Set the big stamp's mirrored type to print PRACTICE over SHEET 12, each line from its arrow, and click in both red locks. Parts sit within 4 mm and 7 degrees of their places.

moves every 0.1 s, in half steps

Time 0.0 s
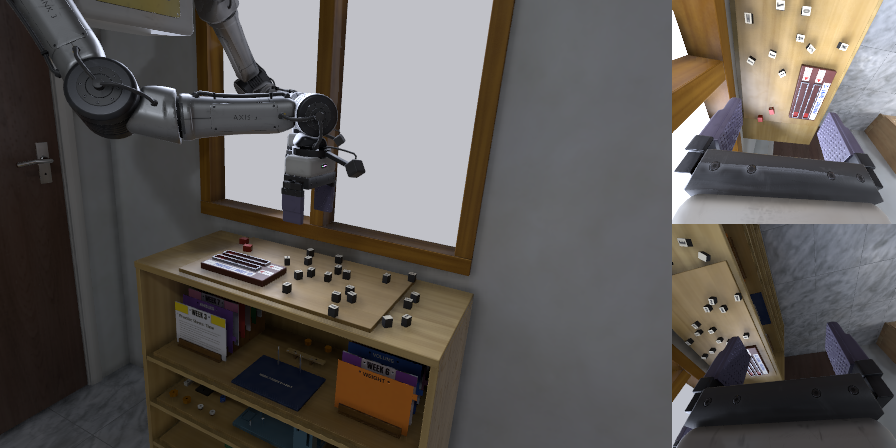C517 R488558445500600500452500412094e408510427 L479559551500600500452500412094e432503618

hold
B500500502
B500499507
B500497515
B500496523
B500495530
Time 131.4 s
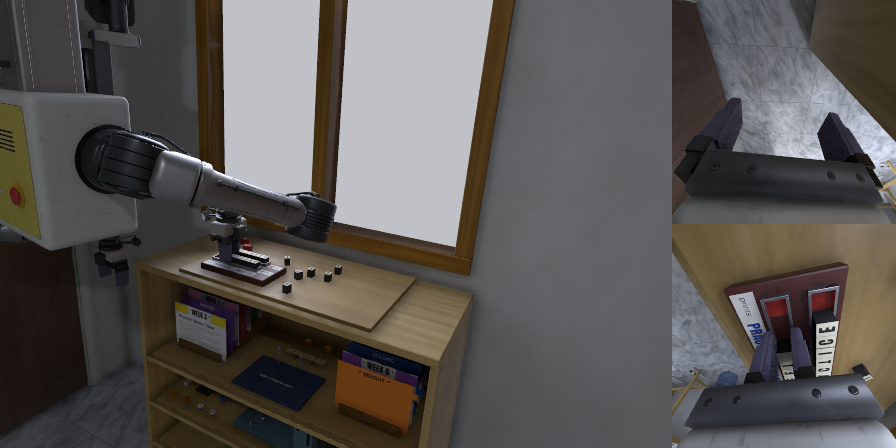C517 R428622542500600500546500589019e488572486 L325662579500600500581500442094e253606541

hold
hold
R500492500500502500500
R503472500
R509458503500512500500
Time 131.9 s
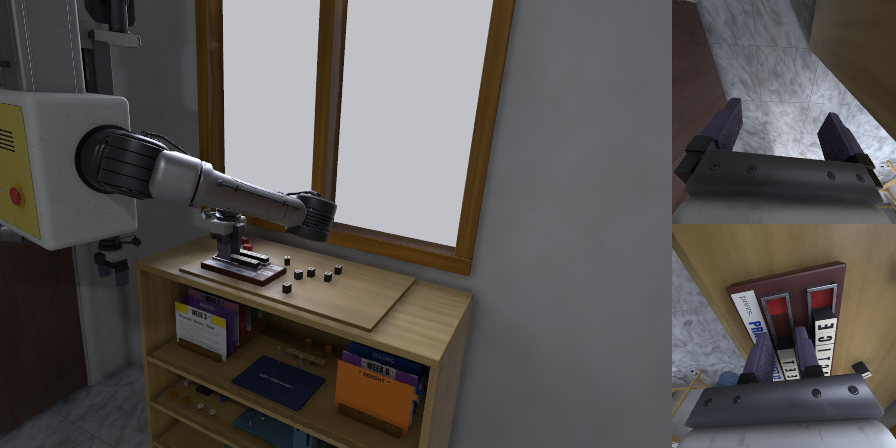C517 R428619542500600500547500588029e488571486 L324662579500600500581500442094e253606541

R520460508500532500500
R534474511500556500500
R548490516500580500500
R558502520500596500500e509504476
R561508520500602500500e508506477
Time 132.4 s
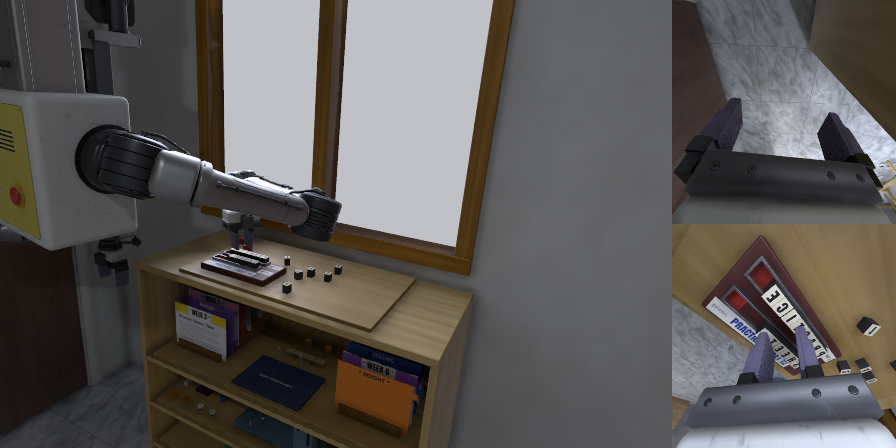C517 R438614546500600500587500550029e490569483 L324662579500600500581500442094e253606541

R561508520500604500500e505512477
R561508520500604500500e505510480
R561508520500602500500
R563508521500602500500
R563506521501602499500
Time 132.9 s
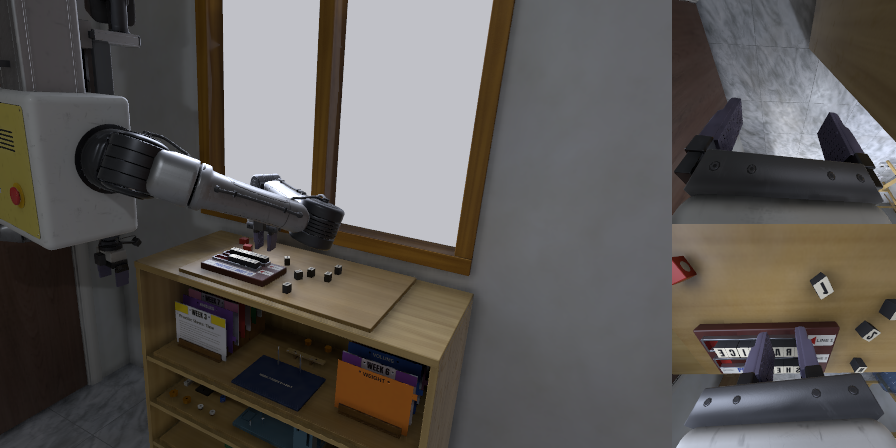C517 R453616550500600500595500468029e491572478 L325662579500600500581500442094e253606541

R561506520501604499500
R558508520500602500500
R557510519500594500500
R548514516500580500500e497506500
R531520511501554499500
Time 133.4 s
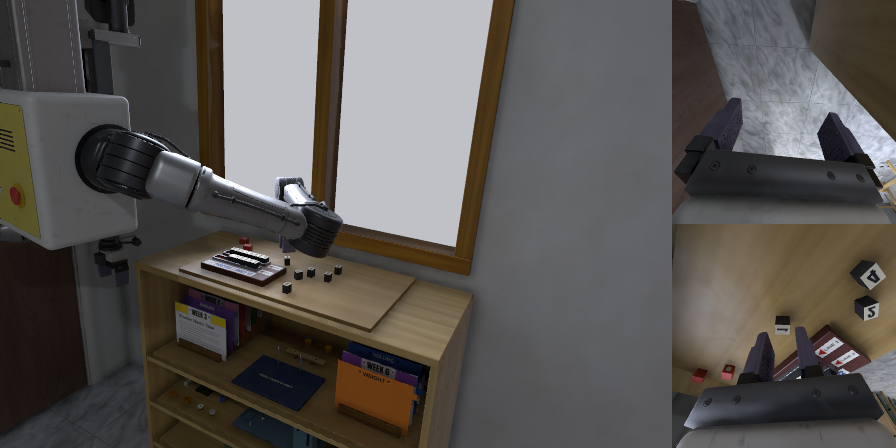C517 R468618556500600500534500406029e490575477 L325662579500600500581500442094e253606541

R517522505501530499500
R506518503500512500500
R501510501
hold
hold
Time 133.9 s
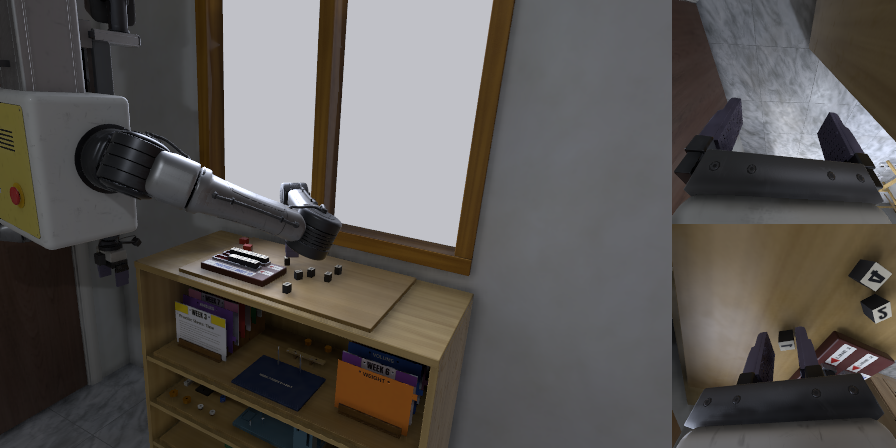C517 R472622557500600500514500401029e490576477 L325662579500600500581500442094e253606541

hold
R499516499
R500530500
R500526500500498500500
R500512500501498499471
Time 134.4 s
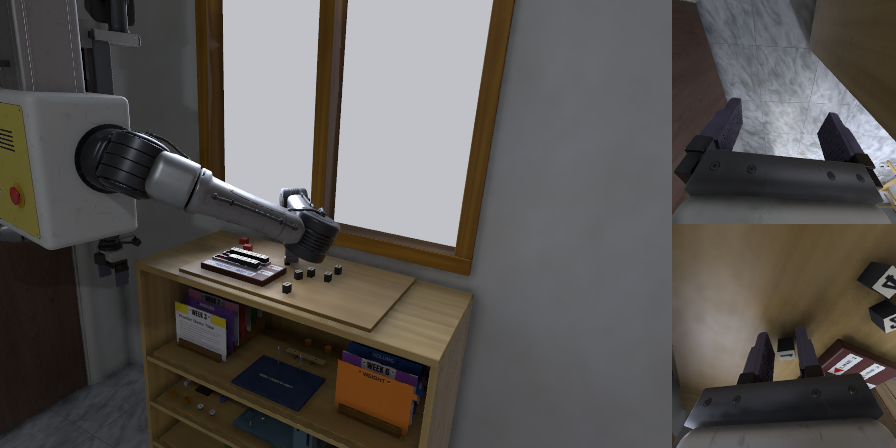C517 R472626557500600500515500401029e489578477 L324662579500600500581500442094e253606541

hold
hold
hold
hold
hold
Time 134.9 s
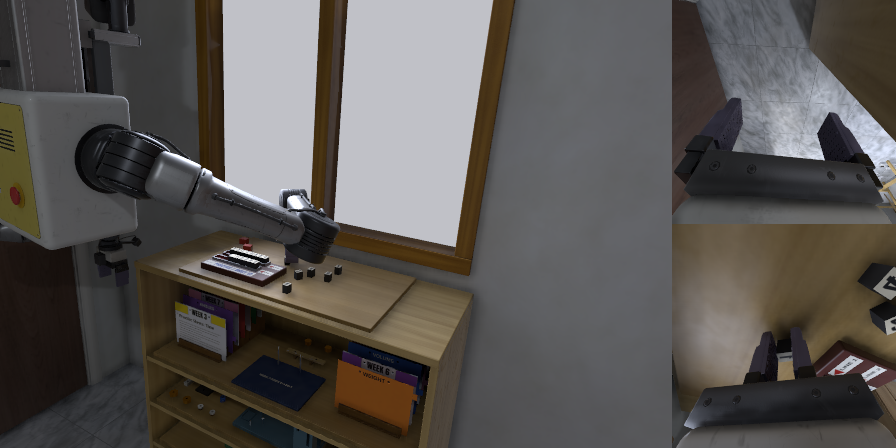C517 R472626557501600500515500401019e489578477 L324662579500600500581500442094e253606541

hold
hold
R500496500
R500476500
R500454500500498500500
R493442499500488500500
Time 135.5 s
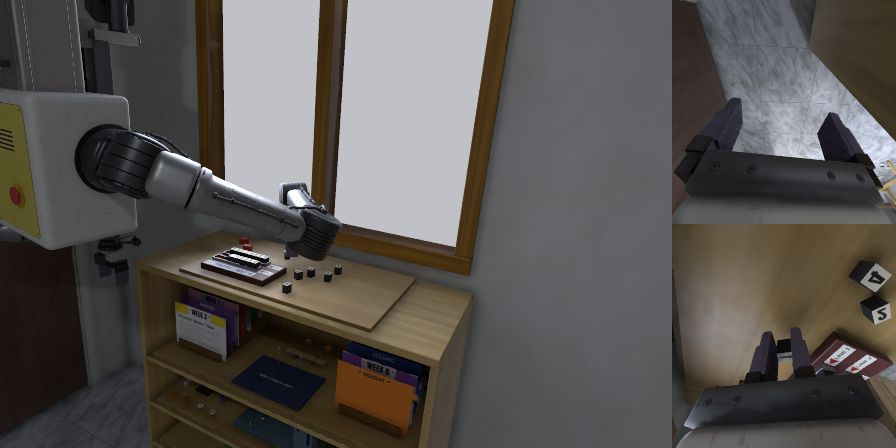C517 R472620557501600501517501401019e490577477 L324662579500600500581500442094e253606541

R480446495500470500500
R460462489499442501500
R442478486499416501500e504482507
R430488483500400500500e502486510
R430490483500394500500e500488511
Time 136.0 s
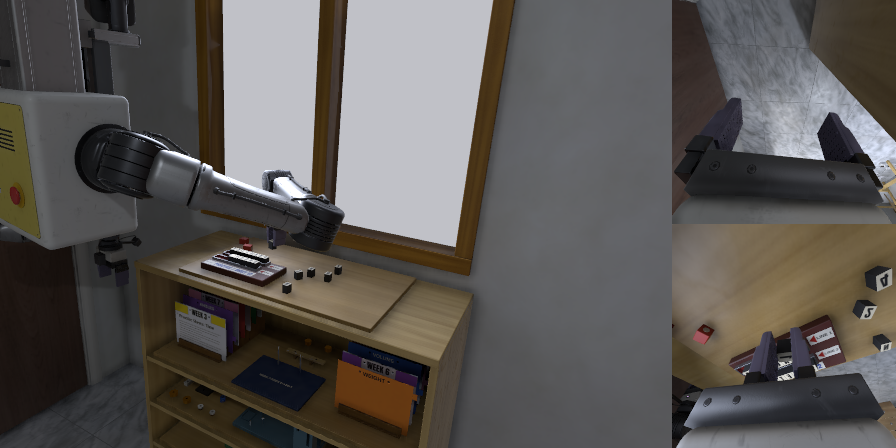C517 R458612553500600501574500433019e491572478 L324662579500600500581500442094e253606541

R429492482500392500500e498490517
R428494483500392500500e496490518
R428492483500392500500e493488524
R428492483499394501500
R429492482499394501500
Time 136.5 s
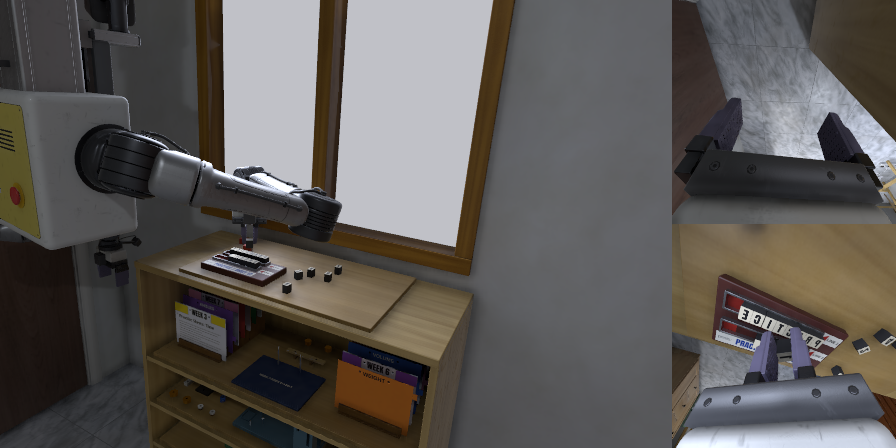C517 R440610549500600500597500525019e490569483 L324662579500600500581500442094e253606541

R429492482500392500500
R430494483500396500500
R437500484500406500500
R455514490500432500500
R473530493500458500500
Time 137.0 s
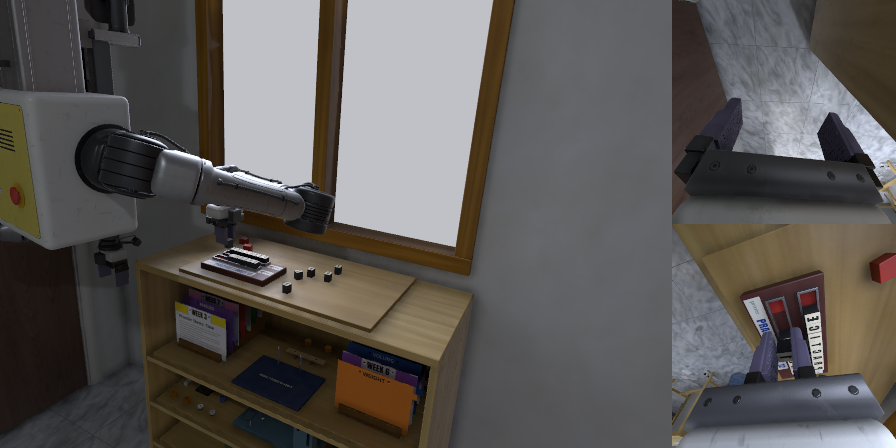C517 R424611545500600500551500586019e486568491 L324662579500600500581500442094e253606541

R487538496500482500500
R496538499
R500526500500500500500
R500514500
hold
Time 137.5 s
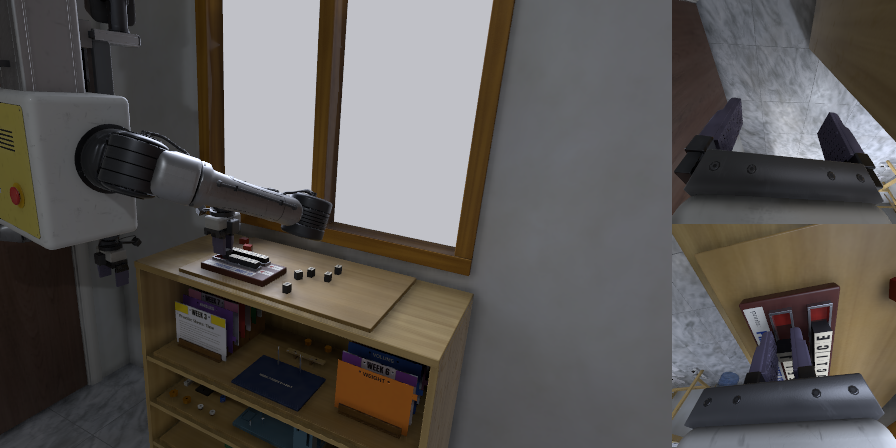C517 R423618545500600500546500589019e485572491 L324662579500600500581500442094e253606541

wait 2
R501500501
R501502501
R501506501
R500510500
R501510499
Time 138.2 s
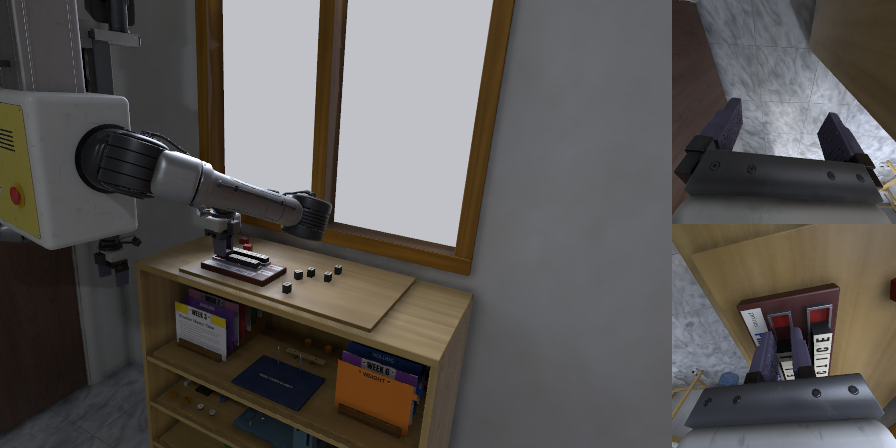C517 R423619545500600500546500589019e485572491 L325662579500600500581500442094e253606541

R503510497
R506510497
R506508497
R504504499
hold
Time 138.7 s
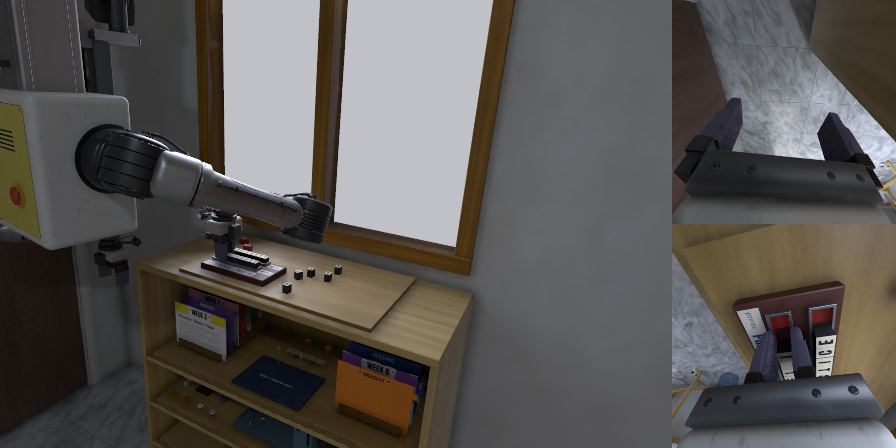C517 R424621544500600500546500589019e485573489 L325662579500600500581500442094e253606541

hold
R500500500500500500510
hold
hold
hold
R500494500
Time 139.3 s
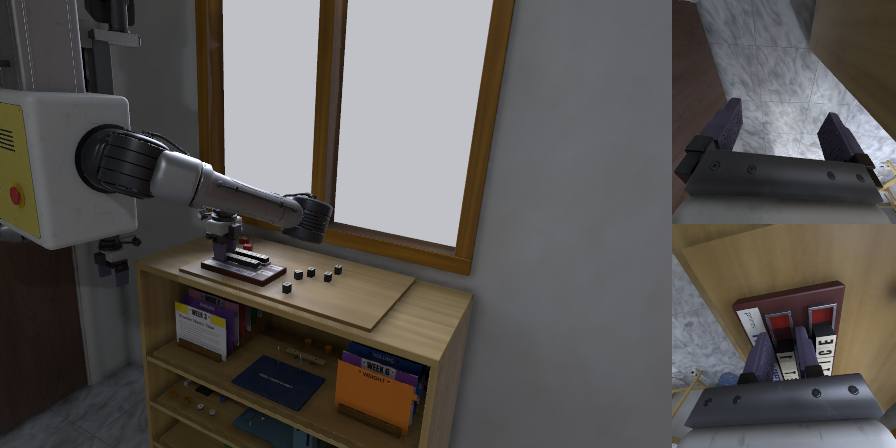C517 R424621544500600500546500589029e485573489 L325662579500600500581500442094e253606541

R501476499500502500500e506478506
R507460498500510500500e509474503
R518458495500530500500
R530470492500554500500
R542486488500578500500
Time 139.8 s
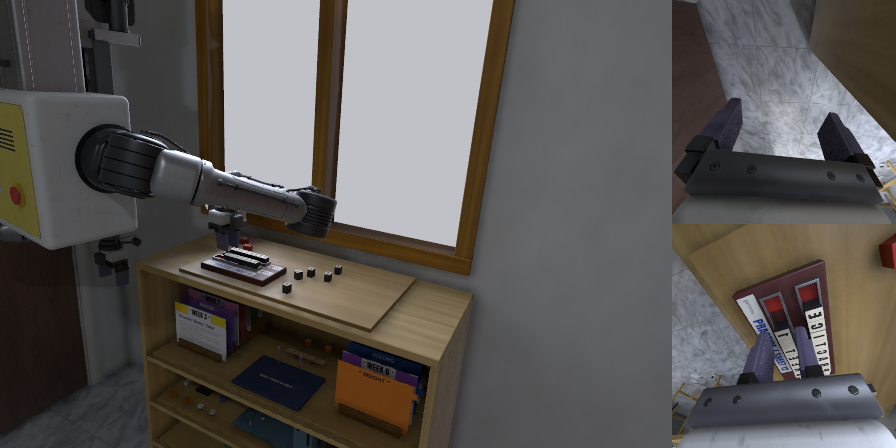C517 R427614544500600500559500581029e488569487 L325662580500600500581500442094e253606541

R551500485500596500500
R555506483500602500500
R556506485500602500500
R556504485500602500500
R555504483500602500500e513506454
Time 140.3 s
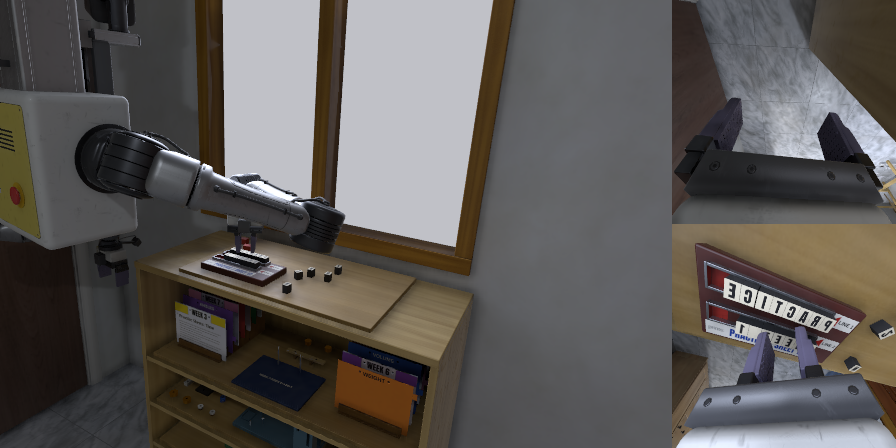C517 R442614539500600501600500498029e492573475 L325662579500600500581500442094e253606541

R555506483500604500500e512504456
R555506483500604500500e509504459
R555504486500602500500
R555504486500602500500
R555506483500602500500
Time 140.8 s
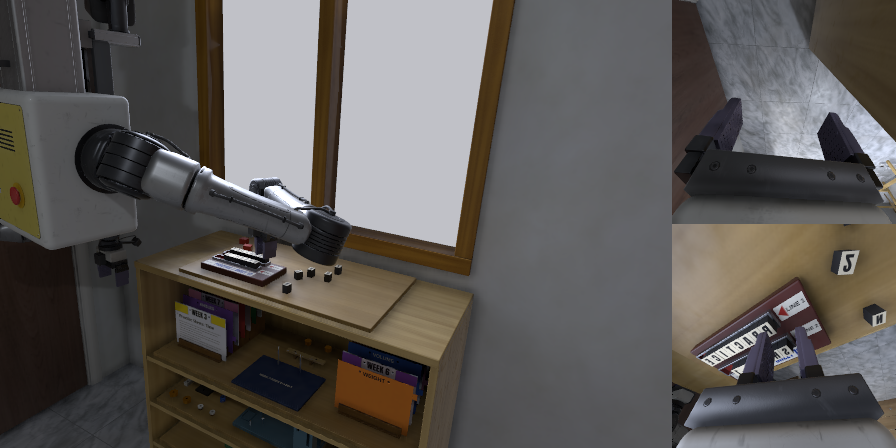C517 R455615536500600500564500424029e495574463 L325662579500600500581500442094e253606541

R555506483500602500500
R556506485500604500500
R555504486500604500500e505500466
R553504485500602500500
R553504485500600500500
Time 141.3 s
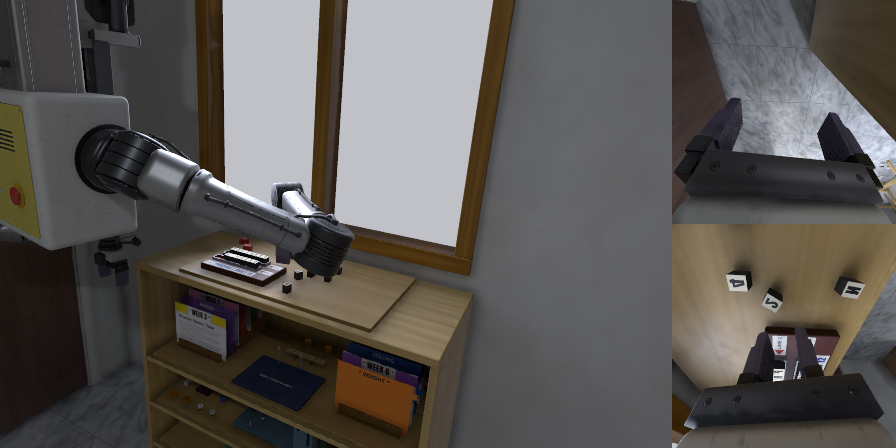C517 R471617531500600500467500405029e496576453 L325662579500600500581500442094e253606541

R551508485500596500500
R545514488500584500500
R531520491500558500500
R517522494500532500500
R506516497
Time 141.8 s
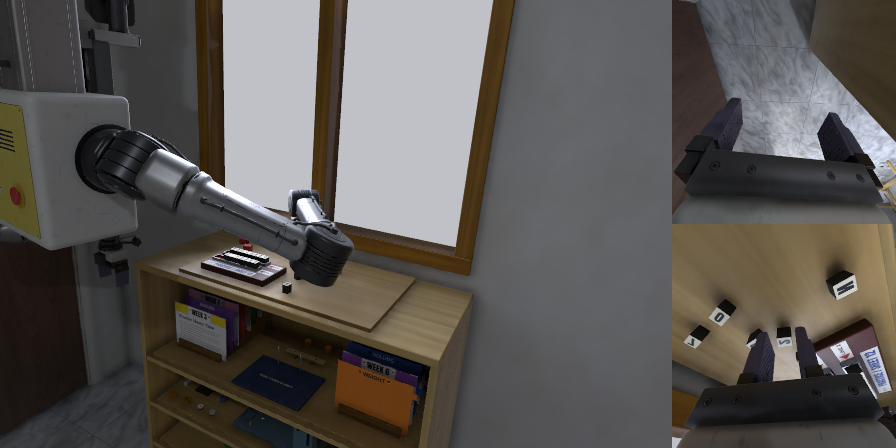C517 R481621528500600500418500443029e495578448 L325662579500600500581500442094e253606541

R500508500
R499504501500500500500
hold
hold
R500516500
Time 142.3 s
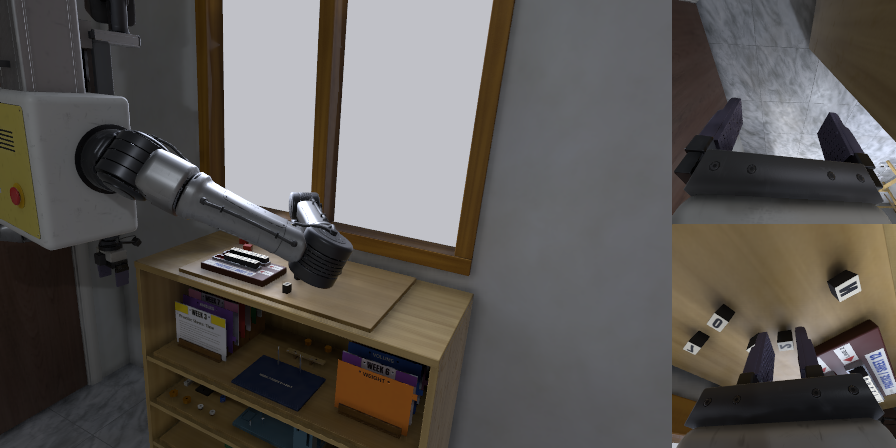C517 R481622528500600500417500444029e495579448 L325662579500600500581500442094e253606541

R501530501500502497500
R500526500
R499512501500500500471
hold
hold
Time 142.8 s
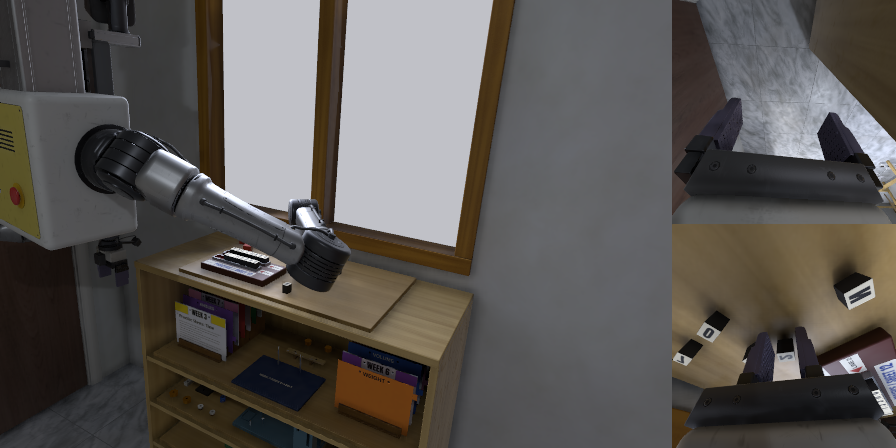C517 R481627528500600500417500445026e494580448 L325662579500600500581500442094e253606541

hold
hold
hold
R500496500
R500476500
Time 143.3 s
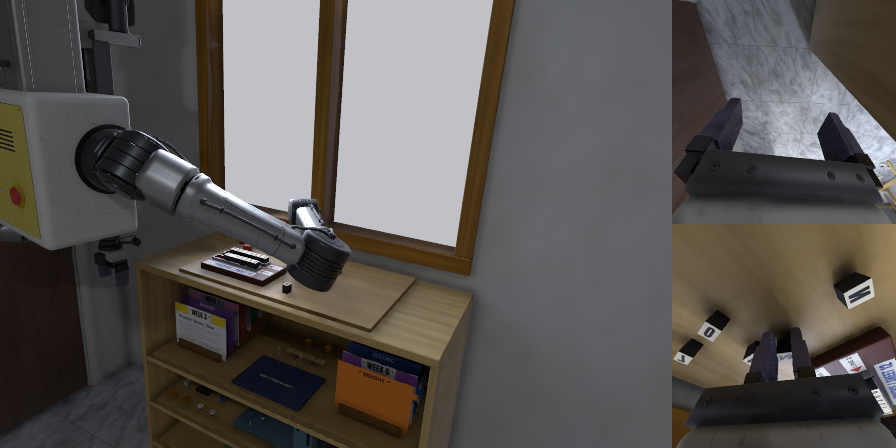C517 R481626528500600500417500445019e494580448 L325662579500600500581500442094e253606541

R500454500500498500500e510476501
R493444502500488500500
R485448505500470500500
R465462511500442500500
R449478515500418500500
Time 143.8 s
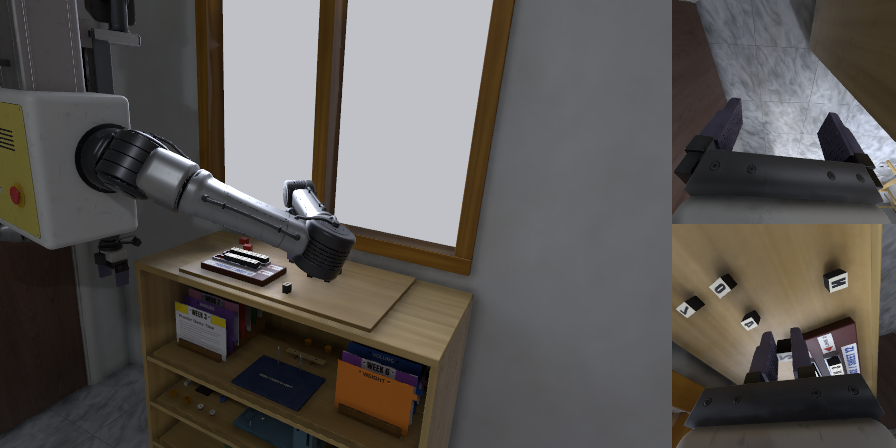C517 R476614530501600500437501422019e496575450 L325662579500600500581500442094e253606541

R441490518499402501500
R440494520499396501500
R438496518500392500500e498494540
R438496518500394500500e499490541
R438494518500394500500
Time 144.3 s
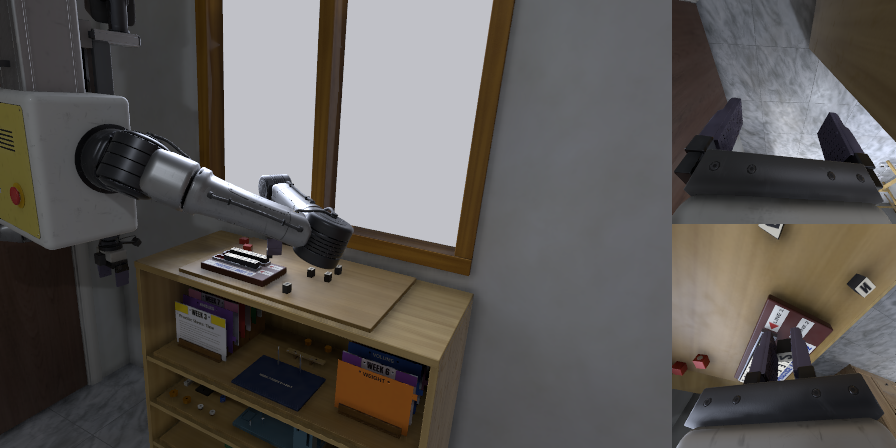C517 R460612535500600500527500404019e495574460 L325662579500600500581500442094e253606541

R438494518500394500500
R438494518500392500500
R438494518499392501500
R440494520499394501500
R437494520500394500500
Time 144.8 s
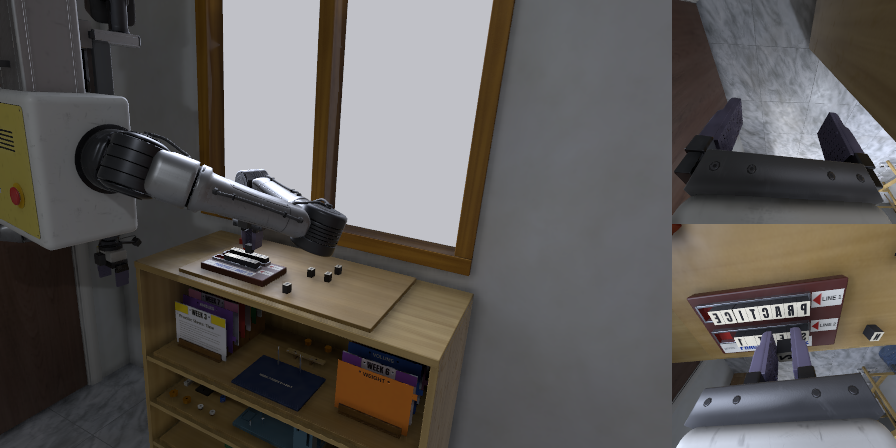C517 R444611540500600500595500468019e493573473 L325662579500600500581500442094e253606541

R438494518501394501500e485484553
R438496518500394500500
R440494520500392500500
R438496518500394500500
R441496518500398500500
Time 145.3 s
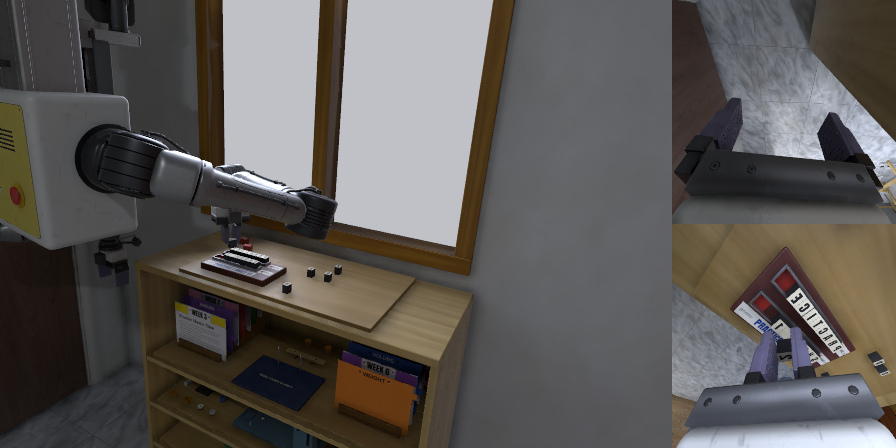C517 R427609544500600500580500560019e488569488 L325662579500600500581500442094e253606541

R447502515500408500500
R462516511499432501500
R477530506500460500500
R490538502500482500500
R497536500
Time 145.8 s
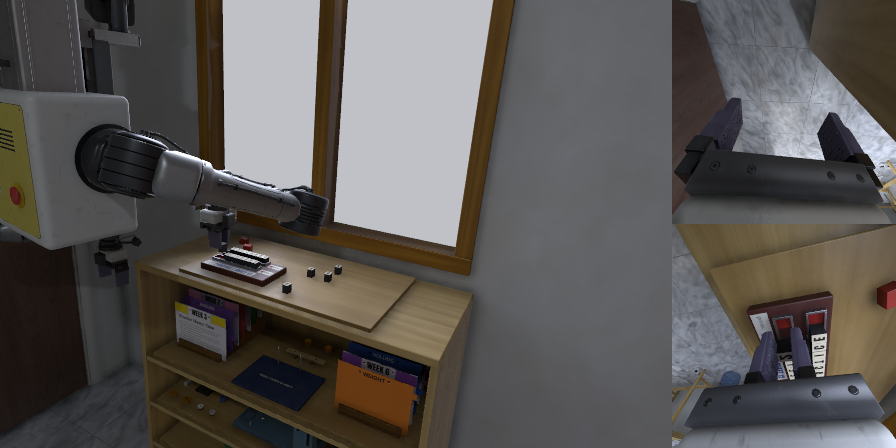C517 R420614547500600500547500588019e483570495 L325662579500600500581500442094e253606541

R500526500
R500514500500500500500
R501504501
hold
R500500500
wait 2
R500500500
R500502500
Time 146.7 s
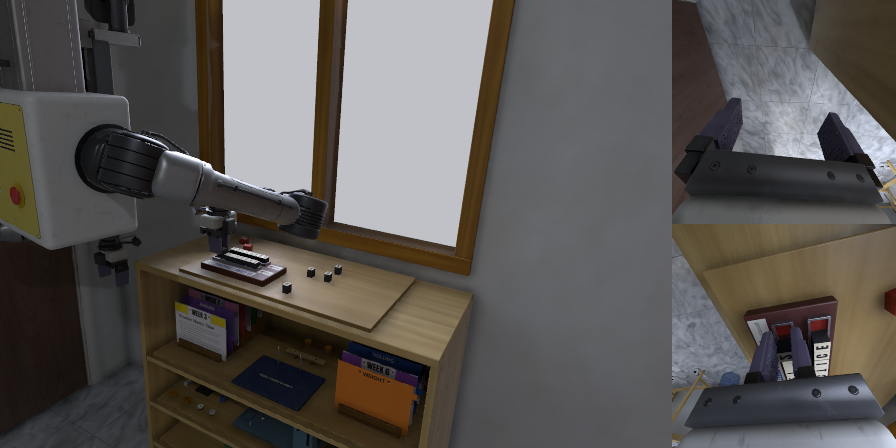C517 R420618547500600500547500588019e483572494 L324662579500600500581500442094e253606541

R500506500
R500510500
R501512499
R504510499
R507510496
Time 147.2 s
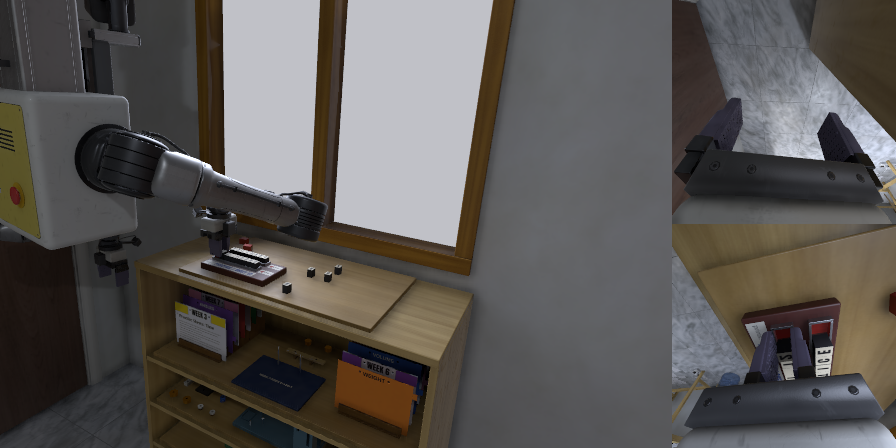C517 R420621546500600500547500588019e482574493 L324662579500600500581500442094e253606541

R506508497
hold
hold
R500502500500498500510
hold
hold
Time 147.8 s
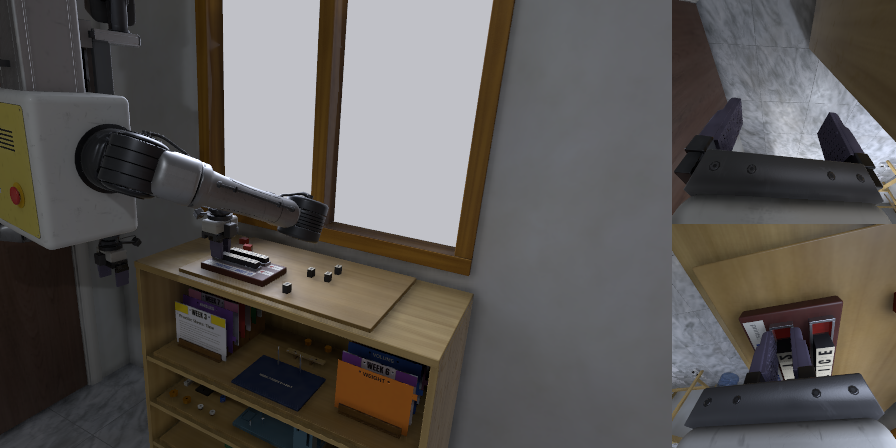C517 R421622546500600500546500589019e483574493 L325662579500600500581500442094e253606541

hold
hold
R500500500
R500496500
R500478500
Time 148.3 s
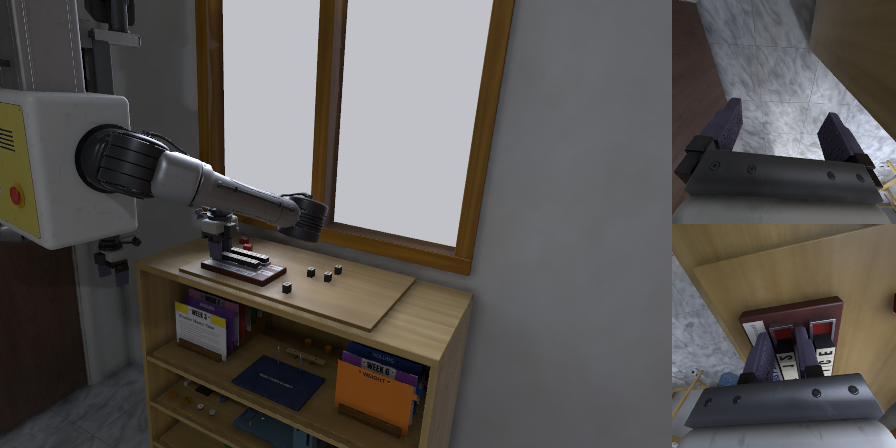C517 R421622546500600500546500589029e483574493 L325662579500600500581500442094e253606541

R501458501
R506450511503498503500
R512454525506494508500
R525480552507488518500
R538506581512480528500
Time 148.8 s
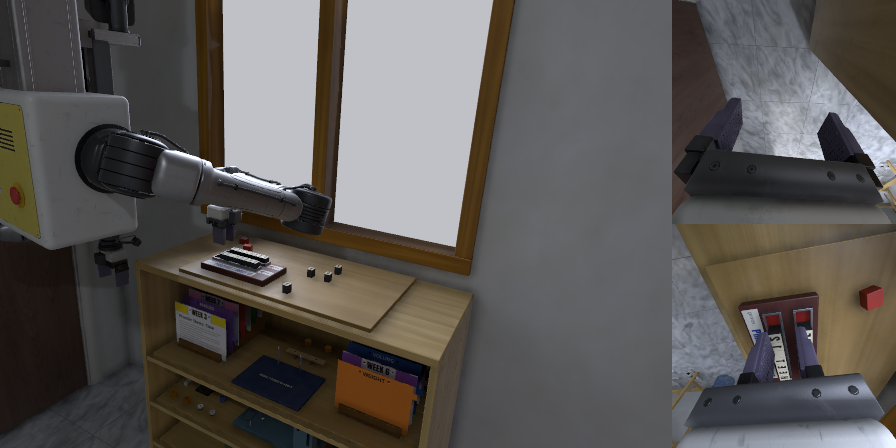C517 R424612552493600503542500591029e485569493 L324662579500600500581500442094e253606541

R547526598513476535500
R550534604513474538500
R546534600512474537500
R539530587511478532500
R524522553506488520500e479508524
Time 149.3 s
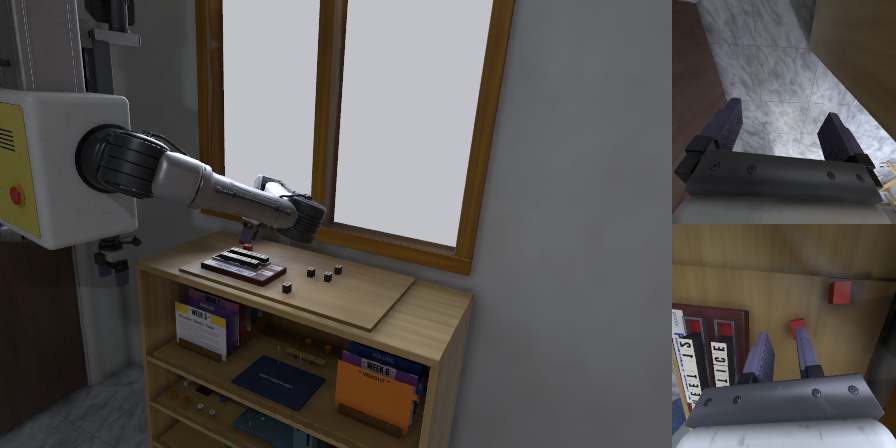C517 R435619576461592508521501598029e480575496 L325662579500600500581500442094e253606541

R510514521
hold
hold
R500502500
hold
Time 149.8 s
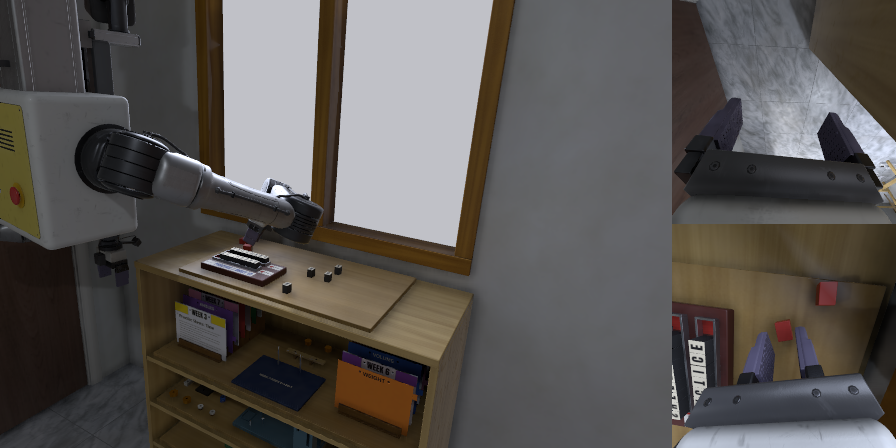C517 R437621579458591508519500598029e479575497 L324662579500600500581500442094e253606541

hold
hold
R500512500500498500500
R500522500500496500500
R501528499
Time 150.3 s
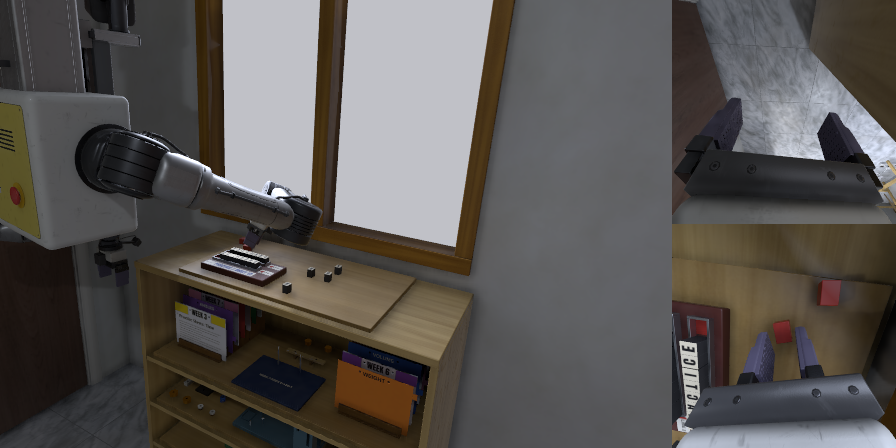C517 R437624579458591507517500598029e479576497 L325662579500600500581500442094e253606541

R501526499500498500500
R503518500
R501508501501500499471
hold
R500502500500500500500
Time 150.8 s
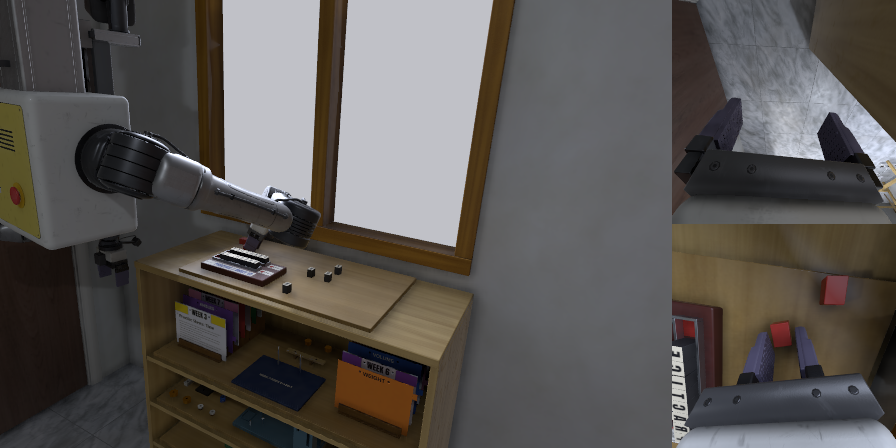C517 R437627579459591508517500599029e478578497 L325662579500600500581500442094e253606541

hold
R500500500
hold
hold
hold
R500496500
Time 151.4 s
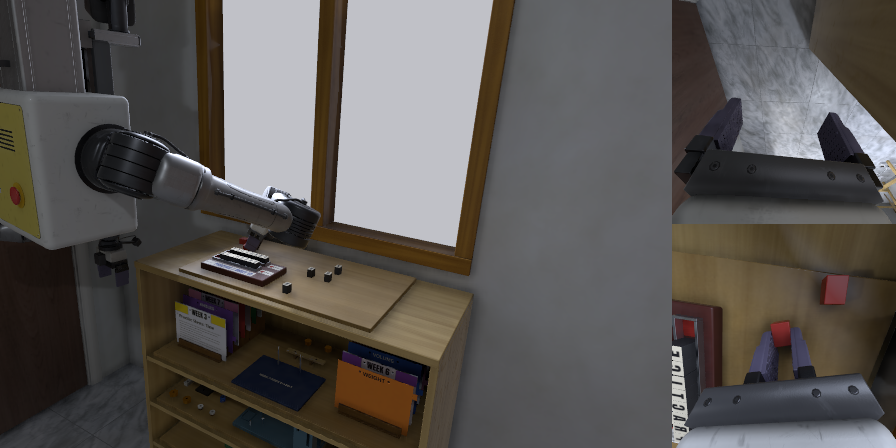C517 R437627579458591507517500599019e478578497 L325662579500600500581500442094e253606541

R500484500500498494500
R501474501497496486500
R504476504497490472500
R506484506495486459500
R507492507495484451500
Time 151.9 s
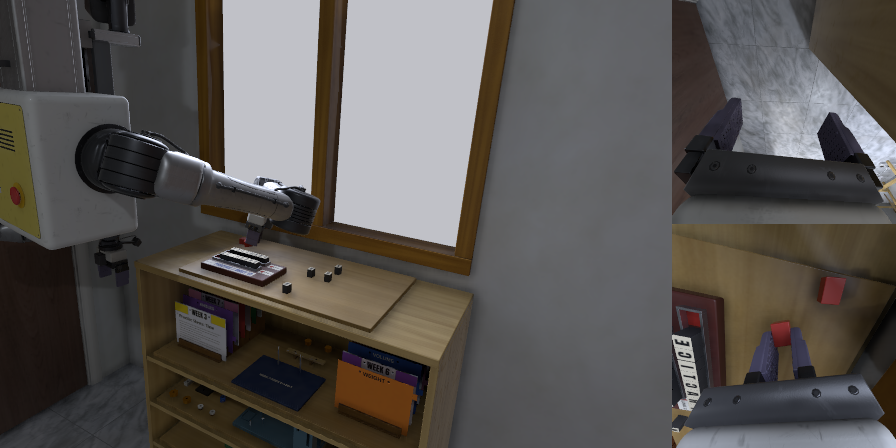C517 R438622580480598502509500600019e477572502 L325662579500600500581500442094e253606541

R507496507496484446500
R507496507497482445500
R509496505500482445500
R510498507500482445500
R509498505502484446500
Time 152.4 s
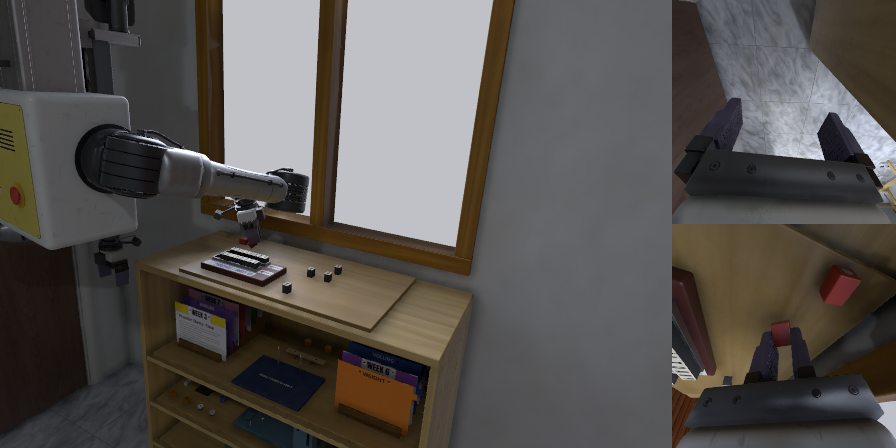C517 R441622582529596502493500600019e471563512 L325662579500600500581500442094e253606541

R507496507505482446500e471474533
R507496507507482446500e471476530
R507496507507482446500e468480530
R507498507510484446500e467486529
R509498505512484447500
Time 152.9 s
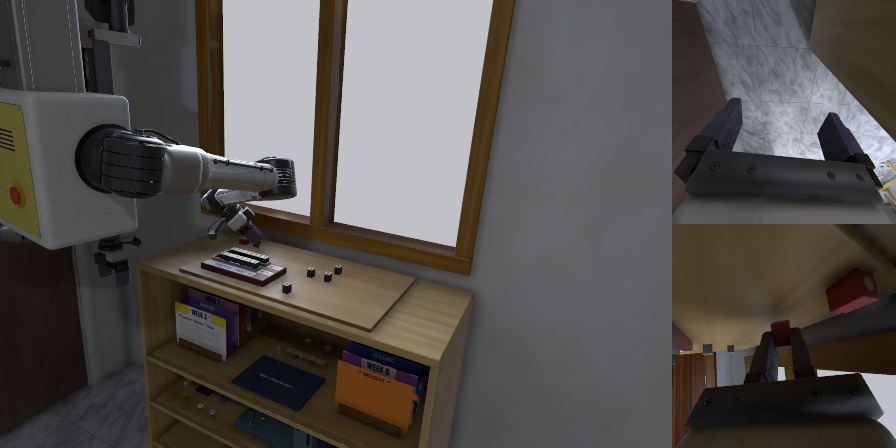C517 R443621583570570516477500597019e463558520 L325662579500600500581500442094e253606541

R509498505513484449500
R506502506512484456500
R504508504511488463500
R503514503507492479500
R500518500503496491500
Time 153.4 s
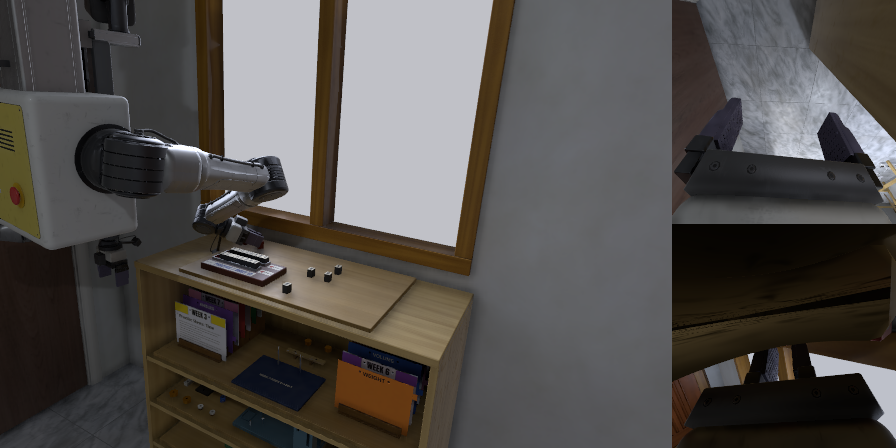C517 R444623585585543530467500594019e456559525 L324662579500600500581500442094e253606541

R501512499
hold
R501502501500502500500
hold
R500502500500500500500
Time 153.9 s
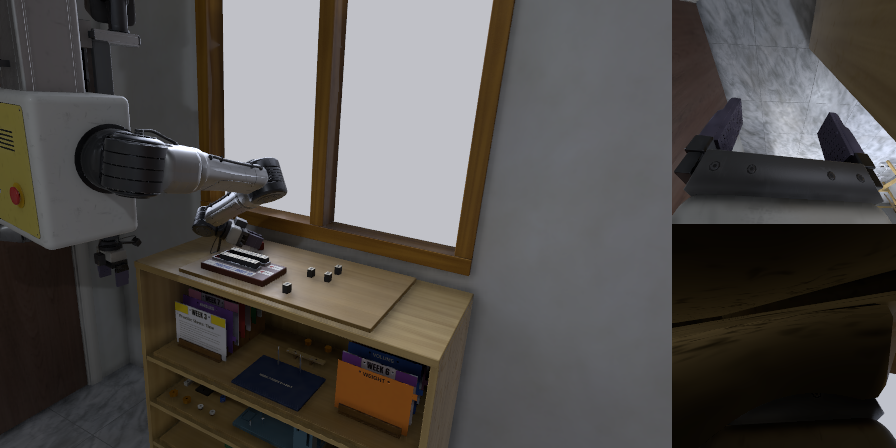C517 R444624584586542530467500594019e455560525 L324662579500600500581500442094e253606541

R500500500500500500500
hold
hold
hold
R500500500500500500510
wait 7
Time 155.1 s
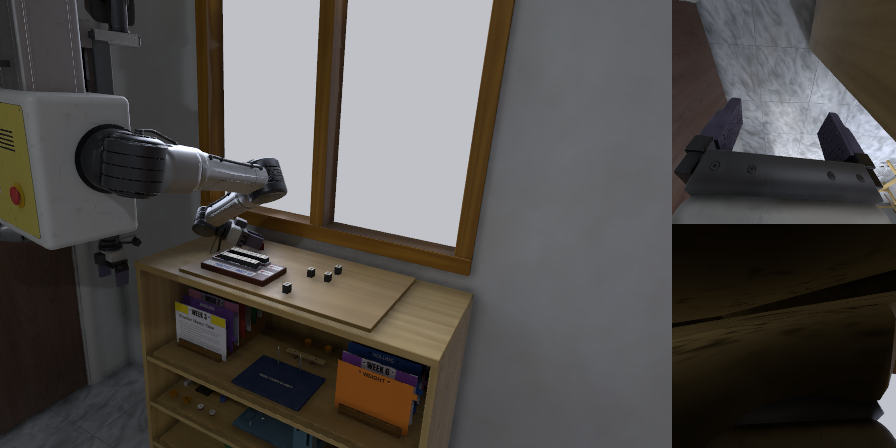C517 R444624584586542529467500595028e455560525 L325662579500600500581500442094e253606541

R500498500
R500484500
R500464500499500504500
R500460500496500513500
R500468500491500524500
